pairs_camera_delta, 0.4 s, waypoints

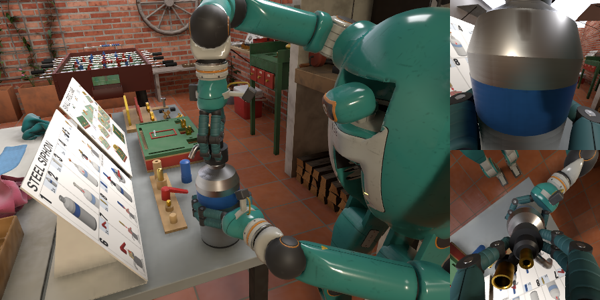R -19 -5 641, 3 90 43, -19 43 -88, 42, tips 0 -29 145, 12 29 146, -12 30 146. L -25 109 717, -56 -34 76, 83 -28 49, 74, tips 0 46 145, 12 -45 146, -12 -45 146. Base. Camera 501, -4 -90 -43

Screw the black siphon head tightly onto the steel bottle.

R: position x=-1 y=+1 z=+1 rotation rx=+1.7 ry=+38.2 rz=+18.2 grip=-15 thumb thumb_x=+0 thumb_y=+26 thumb_z=-9 index index_x=+0 index_y=-20 index_z=-6 middle middle_x=+0 middle_y=-21 middle_z=-6 | L: position x=+0 y=+1 z=+0 rotation rx=+0.1 ry=+0.0 rz=-0.2 grip=-15 thumb thumb_x=+0 thumb_y=-27 thumb_z=-3 index index_x=+0 index_y=+25 index_z=-4 middle middle_x=+0 middle_y=+25 middle_z=-4
